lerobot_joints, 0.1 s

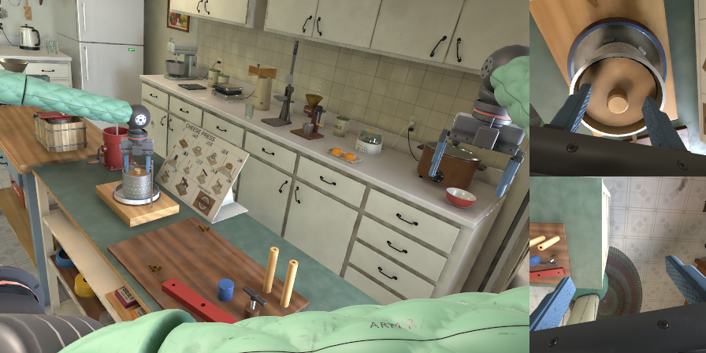R joints 140 63 -123 87 110 -103 21, 740 -572 515, 0 0 -100, 0 -100 0, 110. L joints 105 53 -117 85 101 -75 73, 869 447 148, 0 -1 -100, 69 -72 0, 64. Torso joints 705. Base. Camera -30 -499 749, 83 39 -41, 48 -87 15
{"right_j1.pos": 139.7, "right_j2.pos": 62.8, "right_j3.pos": -122.6, "right_j4.pos": 87.4, "right_j5.pos": 110.0, "right_j6.pos": -103.4, "right_j7.pos": 20.7, "right_grip.pos": 100, "left_j1.pos": 105.3, "left_j2.pos": 52.7, "left_j3.pos": -117.4, "left_j4.pos": 85.3, "left_j5.pos": 100.8, "left_j6.pos": -75.3, "left_j7.pos": 72.8, "left_grip.pos": 58, "t1.pos": 704.8, "forward.pos": 0.0, "left.pos": 0.0, "turn_left.pos": 0.0}

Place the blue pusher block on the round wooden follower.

{"right_j1.pos": 139.7, "right_j2.pos": 62.8, "right_j3.pos": -122.6, "right_j4.pos": 87.4, "right_j5.pos": 110.0, "right_j6.pos": -103.4, "right_j7.pos": 20.7, "right_grip.pos": 100, "left_j1.pos": 105.5, "left_j2.pos": 52.7, "left_j3.pos": -117.4, "left_j4.pos": 85.3, "left_j5.pos": 100.9, "left_j6.pos": -75.5, "left_j7.pos": 72.8, "left_grip.pos": 58, "t1.pos": 704.9, "forward.pos": 0.1, "left.pos": -0.1, "turn_left.pos": 0.0}
